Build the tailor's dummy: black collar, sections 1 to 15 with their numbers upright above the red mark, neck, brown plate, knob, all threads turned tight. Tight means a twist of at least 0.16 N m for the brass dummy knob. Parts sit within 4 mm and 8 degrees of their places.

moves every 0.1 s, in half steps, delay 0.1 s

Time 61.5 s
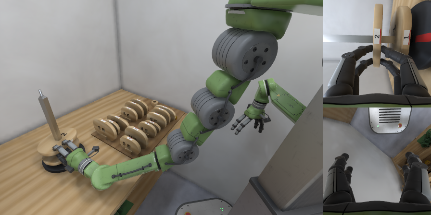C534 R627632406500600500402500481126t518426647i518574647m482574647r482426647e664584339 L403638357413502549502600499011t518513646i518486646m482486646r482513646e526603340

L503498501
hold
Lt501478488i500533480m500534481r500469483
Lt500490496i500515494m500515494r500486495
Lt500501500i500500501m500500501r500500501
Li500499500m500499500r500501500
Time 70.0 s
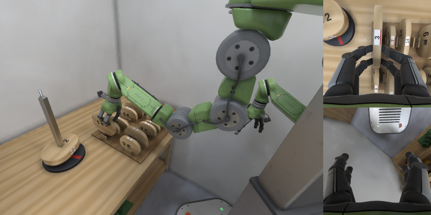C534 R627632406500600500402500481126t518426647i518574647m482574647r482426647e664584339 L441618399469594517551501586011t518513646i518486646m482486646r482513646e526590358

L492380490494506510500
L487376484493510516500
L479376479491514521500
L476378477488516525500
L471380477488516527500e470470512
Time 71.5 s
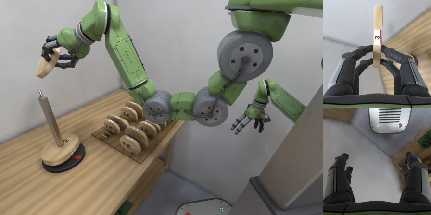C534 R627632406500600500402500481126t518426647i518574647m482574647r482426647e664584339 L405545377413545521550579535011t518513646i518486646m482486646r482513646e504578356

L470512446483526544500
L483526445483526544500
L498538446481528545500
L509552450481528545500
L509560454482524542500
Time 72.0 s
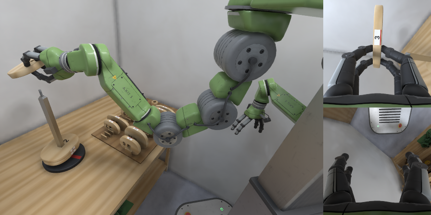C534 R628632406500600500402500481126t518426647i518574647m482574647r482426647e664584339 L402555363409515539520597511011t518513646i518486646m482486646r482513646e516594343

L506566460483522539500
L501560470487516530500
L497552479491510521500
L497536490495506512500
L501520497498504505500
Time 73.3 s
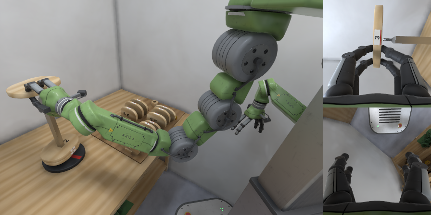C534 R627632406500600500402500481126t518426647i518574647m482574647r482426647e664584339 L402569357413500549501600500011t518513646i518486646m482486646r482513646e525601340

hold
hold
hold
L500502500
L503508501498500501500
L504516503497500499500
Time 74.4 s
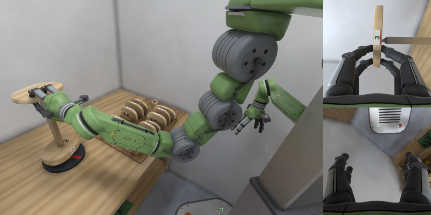C534 R628632406500600500402500481126t518426647i518574647m482574647r482426647e664584339 L402577358413503549502600498011t518513646i518486646m482486646r482513646e528602340

L503528501
L503536501
L503558501
L501572502
L501590502t500475486i500538476
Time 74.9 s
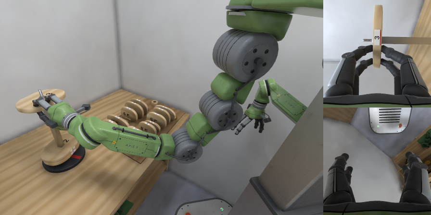C534 R628632406500600500402500481126t518426647i518574647m482574647r482426647e664584339 L402590358413502549502600499011t518513646i518486646m482486646r482513646e531604341

L501594502
L501596502
L501596502
L503598501
L501592502
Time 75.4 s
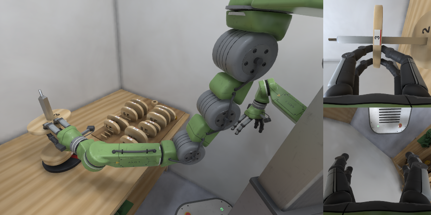C534 R628632406500600500402500481126t518426647i518574647m482574647r482426647e664584339 L402614358413502549502600499011t518513646i518486646m482486646r482513646e532606341

L501580502
L503566501
L503542501
L501520502
L501506502
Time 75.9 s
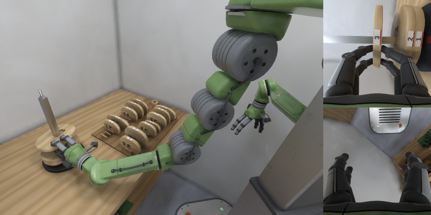C534 R627632406500600500402500481126t518426647i518574647m482574647r482426647e664584339 L402632358413502549502600499011t518513646i518486646m482486646r482513646e528605340

hold
hold
Lt500481491i500530484m500529485r500473486
Lt500493497i500511496m500511496r500490496
Lt500501500i500499500m500499500r500501500
Lt500501500
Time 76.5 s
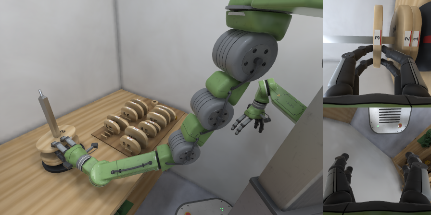C534 R628632406500600500402500481126t518426647i518574647m482574647r482426647e664584339 L402633358413502549502600499014t518515646i518485646m482485646r482515646e528605340

Lt500501500i500499500m500499500r500501500
Lt500502500i500499500m500499500r500501500
Lt500503500i500497500m500498500r500502500
Lm500497500r500502500
Lm500499500
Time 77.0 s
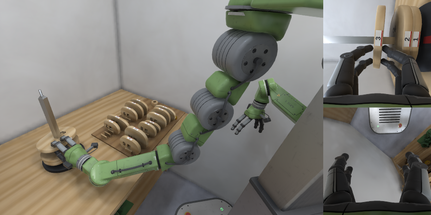C534 R627632406500600500402500481126t518426647i518574647m482574647r482426647e664584339 L402633358413502549502600498021t518519646i518482646m482482646r482518646e528605340

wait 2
L504500500t500499500
L506502499500502500500
L509504495
L511504494t500499499
L515506494
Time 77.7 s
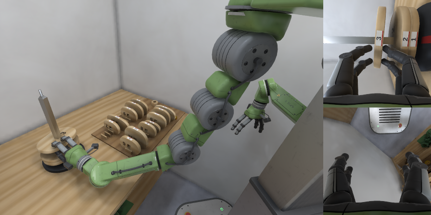C534 R627632406500600500402500481126t518426647i518574647m482574647r482426647e664584339 L403634357413502550502600499022t518519646i518481647m482482646r482518646e529605340

L515506494
L515508494
L512508493
L516504491
L518498492
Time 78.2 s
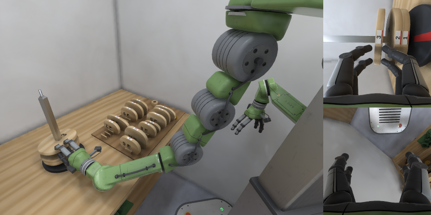C534 R628632406500600500402500481126t518426647i518574647m482574647r482426647e664584339 L406636356413502550502600498021t518518646i518481647m482482646r482518646e531606340

L527484494501502497500
L533470502503506494500
L542462522507510487500t500501501i500499500m500499500r500501500
L547454545507514480500t500502501
L554454569510518472500m500498500r500502500
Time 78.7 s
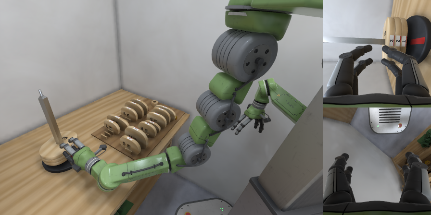C534 R628632406500600500402500481126t518426647i518574647m482574647r482426647e664584339 L415630358416507554510600501022t518519646i518481647m482481646r482519646e542608342

L557458587510518465500
L558462596511516462500
L554466598510512460500
L547472602506508458500
L539476608504502457500
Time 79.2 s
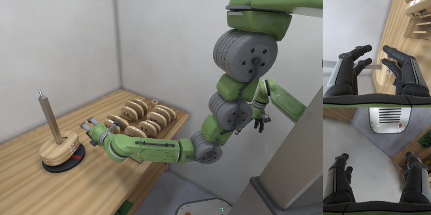C534 R628632406500600500402500481126t518426647i518574647m482574647r482426647e664584339 L430621383430529566543590506024t518520646i518480647m482480646r482520646e550607345

L529480614504496457500
L522486618502490458500
L525490619500484459500
L534494616501480461500
L549498610501476461500
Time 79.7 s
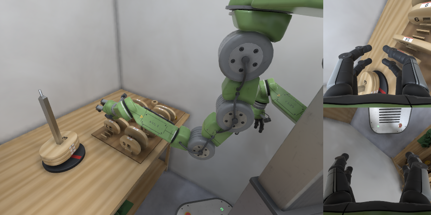C534 R628632406500600500402500481126t518426647i518574647m482574647r482426647e664584339 L438617414440553561573567513024t518520646i518480647m482480646r482521646e543604350

L563502602501472461500
L576504588502468462500
L585508574503466464500
L587512562504462466500
L581514556504460466500
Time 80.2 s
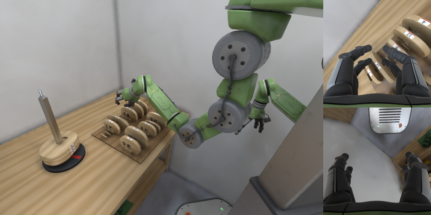C534 R628632406500600500402500481126t518426647i518574647m482574647r482426647e664584339 L459620440447573544584537541024t518520646i518480647m482480646r482521646e541601359

L573516553507458467500
L563518556508458468500
L553520560509456470500
L547520561510456472500
L540520556510460476500
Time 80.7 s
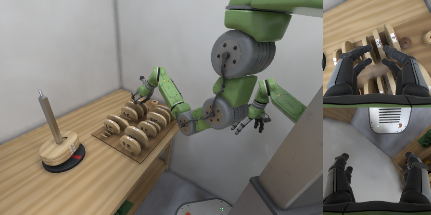C534 R628632406500600500402500481126t518426647i518574647m482574647r482426647e664584339 L474625454454583530570513571024t518520646i518480647m482480646r482521646e539596373

L532518546507464480500
L522510531506474485500
L513504520506484490500
L507502508
hold
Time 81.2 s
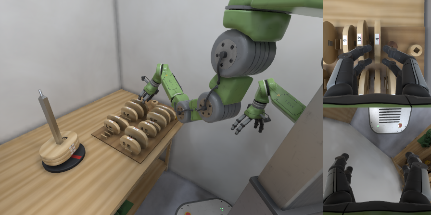C534 R628632406500600500402500481126t518426647i518574647m482574647r482426647e664584339 L481629464459588524551500586024t518520646i518480647m482480646r482521646e537592381

L501500497500500500500
hold
L502498499
hold
hold
L500502496
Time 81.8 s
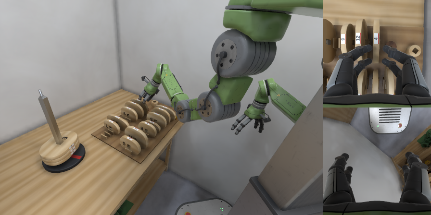C534 R628632406500600500402500481126t518426647i518574647m482574647r482426647e664584339 L481629464459588524551500586024t518520646i518480647m482480646r482521646e537592381

L499506494
L499514494
L500520496
L503524496
L502524499
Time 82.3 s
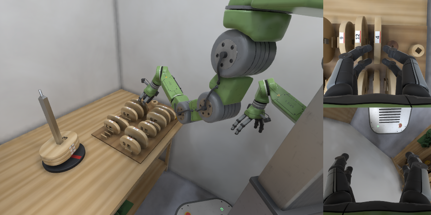C534 R628632406500600500402500481126t518426647i518574647m482574647r482426647e664584339 L481634464459588524551500586024t518520646i518480647m482480646r482521646e538593380

L502520499
L501512497500498500500
hold
L502500499
hold
hold
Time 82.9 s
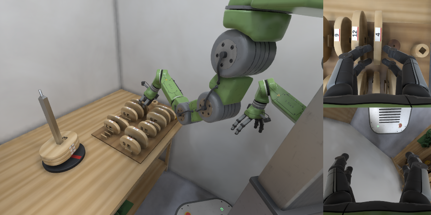C534 R628632406500600500402500481126t518426647i518574647m482574647r482426647e664584339 L481637464459588523550500587024t518520646i518480647m482480646r482521646e538594379

hold
hold
L499498498
L498498496
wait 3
Lt500495500i500505500m500504500r500496500
hold
Lt500495500i500505500m500504500r500496500
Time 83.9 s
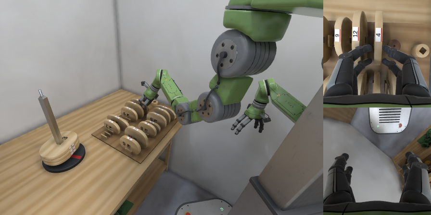C534 R628632406500600500402500481126t518426647i518574647m482574647r482426647e664584339 L480637463459588523550500587019t518517646i518482647m482481646r482519646e538594379

Lt500495500i500505500m500504500r500496500
Lt500501500i500501500m500504500r500496500
Li500500499m500499500r500495500
Lt500492497i500510496m500508497r500492497
Lt500481492i500525488m500523489r500478489
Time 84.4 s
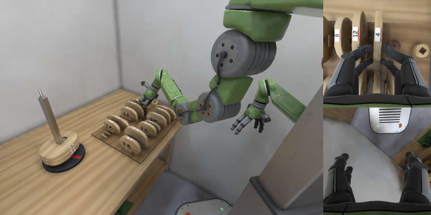C534 R628632406500600500402500481126t518426647i518574647m482574647r482426647e664584339 L480637463459588523550500587015t518516647i518485646m482483647r482514647e538594379

Lt500473486i500537479m500536479r500466479
Lt500472485i500539476m500538477r500464477
L502494499r500465478
L502488499
L502470499
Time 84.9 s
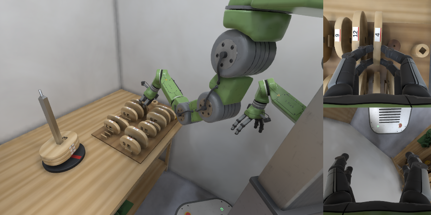C534 R628632406500600500402500481126t518426647i518574647m482574647r482426647e664584339 L481636463459588523550500587011t518513646i518486646m482486646r482513645e538594380

L502446499502502499500
L501420497
L500398496500500500500
L494386489497496504500
L487382480496494509500
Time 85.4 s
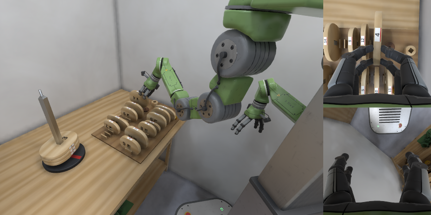C534 R628632406500600500402500481126t518426647i518574647m482574647r482426647e664584339 L480614462459588523550500587011t518513646i518486646m482486646r482513645e536588383

L476386465492490514500
L465394449486486519500
L455400438483484523500
L451404431482486526500e490478515
L448410426479488528500e488484511
